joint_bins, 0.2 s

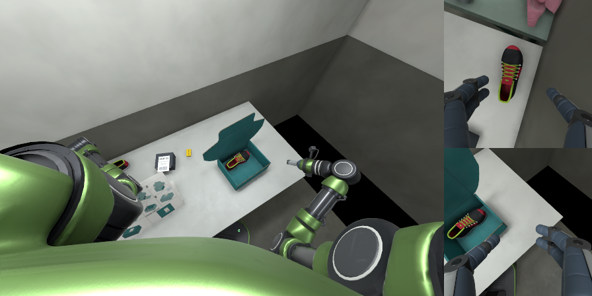R joints 30 -5 123 53 -109 66, 477 -306 1102, 53 3 -85, 7 -100 1, 59, tips 0 -39 145, 12 37 147, -12 37 146. L joints 64 27 65 0 -42 163, 350 827 996, -8 26 -96, 63 76 15, 95, tips 0 56 145, 12 -55 146, -12 -55 147. Torso joints 799. Base. Camera 99 14 1788, 49 9 -87, 18 -98 0

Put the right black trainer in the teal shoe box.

128 128 127 128 128 127 120 128 128 128 128 128 128 128 128 128 128 128 127 128 129 128 192 128 128 128 128 128 128 128 128 128 119 128 128 128
